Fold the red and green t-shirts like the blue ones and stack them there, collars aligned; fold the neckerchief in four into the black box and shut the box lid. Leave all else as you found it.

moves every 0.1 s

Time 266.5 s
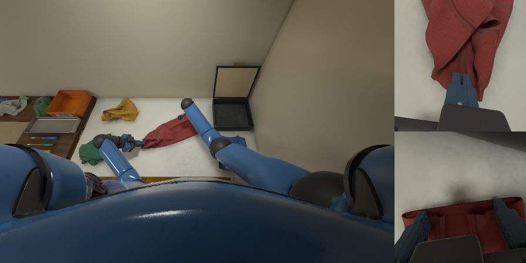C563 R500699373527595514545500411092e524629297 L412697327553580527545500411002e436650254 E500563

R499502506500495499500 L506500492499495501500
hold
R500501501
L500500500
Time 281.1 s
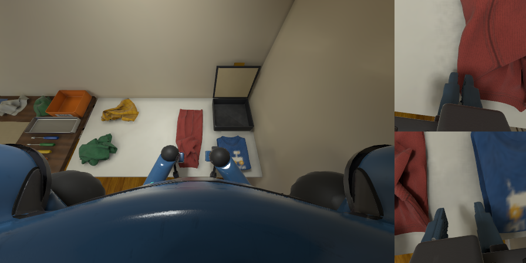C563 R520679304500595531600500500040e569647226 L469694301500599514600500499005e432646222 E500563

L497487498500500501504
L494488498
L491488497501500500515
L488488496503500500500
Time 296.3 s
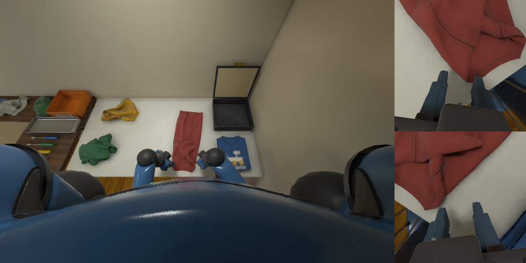C563 R504683298479596519570501572036e568647229 L461684296522596519568499427036e441641207 E500563

R494501499500491500500 L502501500501510500500
R494501499501491500500 L502502500501510500500
R494501500501491500500 L502502500500509500500
R493502500500490500503 L502501500500510500503
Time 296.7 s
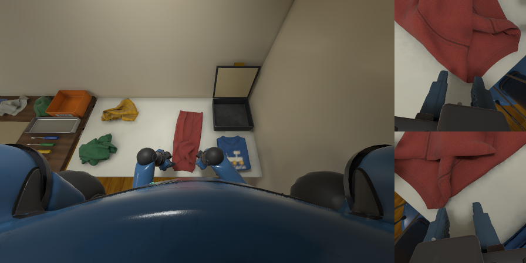C563 R501684298476596517560500580036e567648230 L462685296524596516558499418036e442642208 E500563

R491503499500487501500 L503502501500513500500
R490503499500485501500 L503503501500515499500
R489503500500485500500 L504503500501516499500
R490504500501485500500 L503503499501515500504
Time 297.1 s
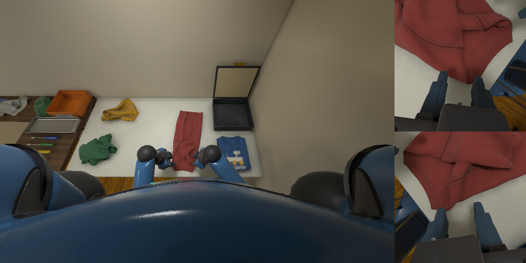C563 R497685297473595511540501591039e564648233 L463686297528595511537500407036e443643211 E500563

R491504499501487501500 L503503500500513500500
R492504499500489501500 L503503501500512499505
R493504499500490500500 L503504500500510500500
R494504500500492500503 L503504500500508500500
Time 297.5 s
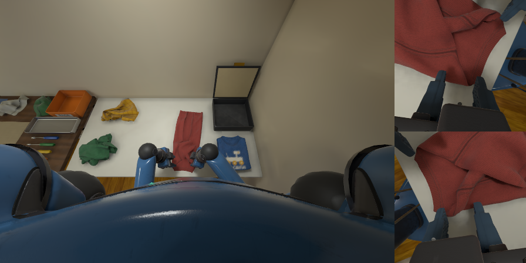C563 R493687297470595507523500597039e562649235 L464688297530595506519500402041e443645215 E500563

R495504500500495500500 L502503500500505500500
R497504500500497500500 L502504500500503500500
R498505499 L502505500
R498507500 L501507500
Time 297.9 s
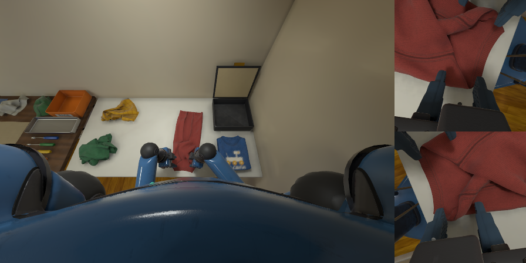C563 R491689297470595505517500598042e562649236 L465689297530595504514500401041e443645215 E500563

R499509500 L501509500
R499511500 L501510499
R499512500 L501511499
R499511500 L501512500
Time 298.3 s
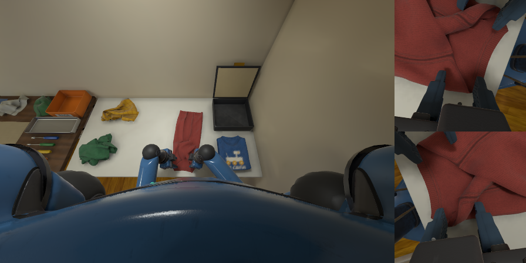C563 R491694297470595505518500598042e562649236 L466694297530595504514500401041e442645215 E500563

R499510500 L501511500
R500509500 L501509500
R500507500 L500507500
R500505500 L500504500
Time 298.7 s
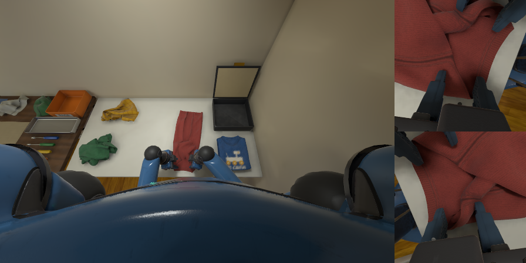C563 R491698297470595505518500598042e562649235 L466698297530595504514500401041e442645215 E500563

L500502500
hold
hold
R500500500500500500490 L500500500500500500492
R500500500500500500490
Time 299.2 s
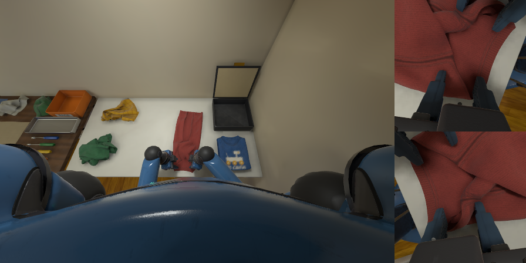C563 R491699297470595505518500598042e562649235 L466699297530595504514500401041e442645215 E500563

R500500500500500500490
hold
R500499500500500500494
R500499500500500500503
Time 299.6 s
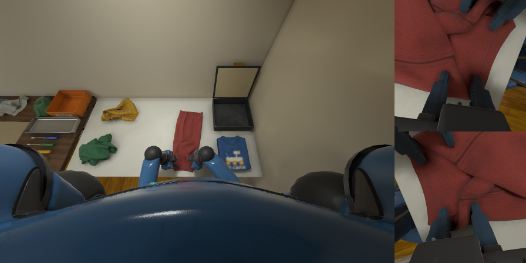C563 R491699297470595505518500598032e562649235 L466699297530595504514500401033e442645215 E500563

hold
R499500499500500500490 L500500500500500500494
R499500499500500500490
R500500500500500500490
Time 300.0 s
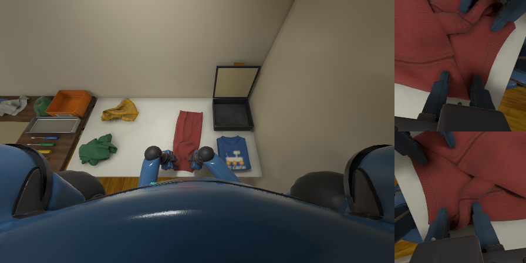C563 R490699297470595505518500598035e562649235 L466699297530595504514500401033e442645215 E500563

hold
R500500500500500500503
hold
R500500500500500500490 L500499500500500500492
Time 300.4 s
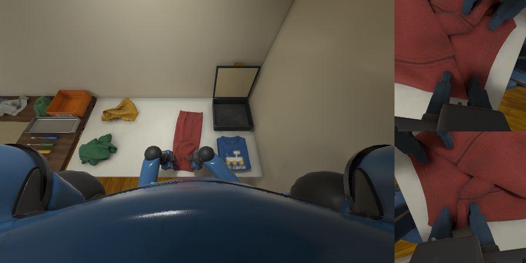C563 R490699297470595505518500598028e562649235 L466699297530595504514500401027e442645215 E500563

R500500500500500500490
R500500500500500500490 L500500500
hold
R500500500500500500496
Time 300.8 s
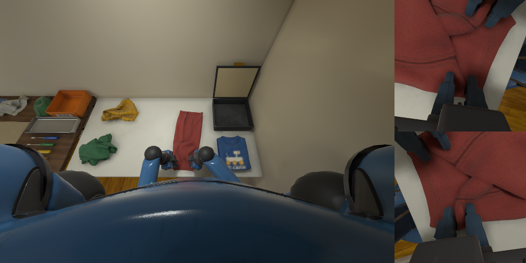C563 R490699297470595505518500598018e562649235 L466699297530595504514500401019e442645215 E500563

R500500500500500500503
R500500500500500500492 L500500500500500500493
R500500500500500500490
R500499500500500500490
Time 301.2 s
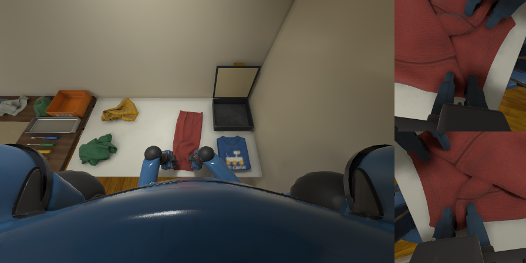C563 R490699297470595505518500598014e562649235 L466699297530595504514500401019e442645215 E500563

R500499500500500500493 L500500500500500500504
R500500500
R500501500500500500508
hold
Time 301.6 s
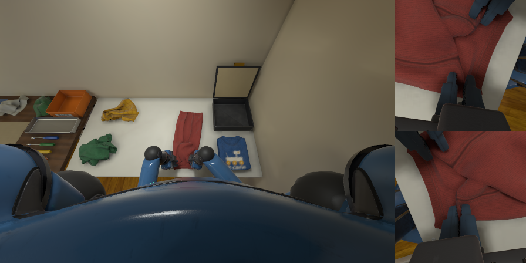C563 R490699297470595505518500598006e562649236 L466699297530595504514500401013e442645215 E500563

hold
hold
hold
hold
R500499500
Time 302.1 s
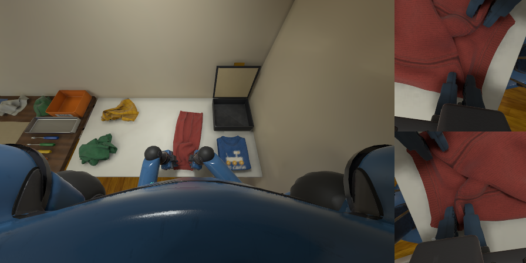C563 R490699297470595505518500598014e562649235 L466699297530595504514500401013e442645215 E500563

hold
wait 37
R500500500500500500493 L500500500500500500494
hold
hold
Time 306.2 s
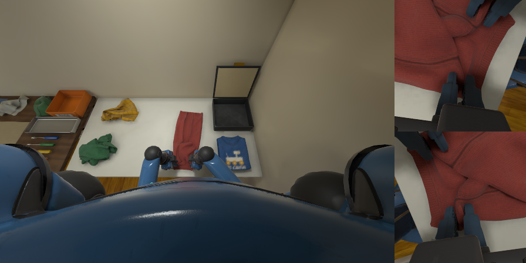C563 R490699297470595505518500598014e562649235 L466699297530595504514500401006e442645215 E500563

hold
L500500500500500500503
hold
L500500500500500500495
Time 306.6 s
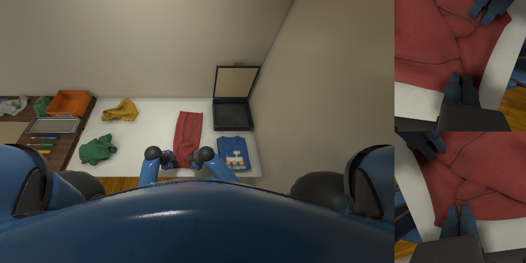C563 R490699297470595505518500598006e562649235 L466699297530595504514500401006e442645215 E500563

hold
hold
hold
hold
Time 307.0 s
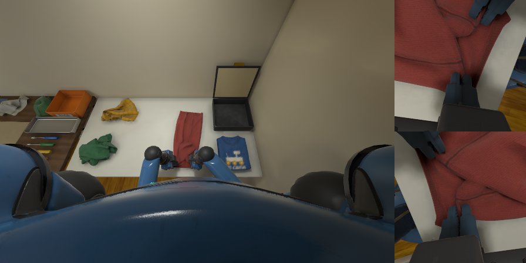C563 R490699297470595505518500598006e562649235 L466699297530595504514500401004e442645215 E500563

hold
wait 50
R501498500 L500498500
R501496501501499499500 L500496501501501501500
R502493503502498499500 L499493503502502501500
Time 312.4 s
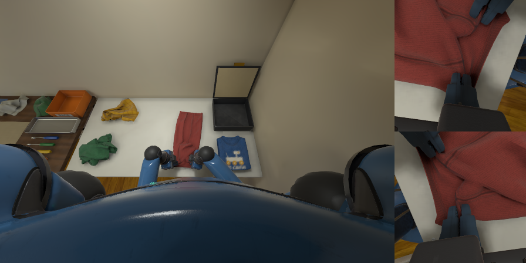C563 R491698297470595506517499599006e562649235 L466698297530595505513501401002e442645215 E500563

R503490504502498498500 L498489504502502502500
R503487505503498497495 L498486505503502503500
R503485505503498497500 L498485505503502503500
R504484505503498497500 L497485506503502503500
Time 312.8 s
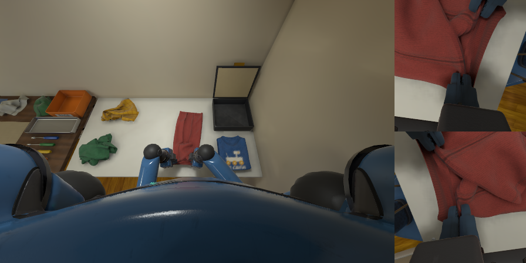C563 R492692299473596509514495599006e561649236 L465692299527596508510505401002e441645215 E500563

R505484506503497497500 L497484506504503503500
R504484506503497497500 L497484506504503503500
R504484506504498497500 L497484505503503503500
R504486505503498497500 L497486505503502502500
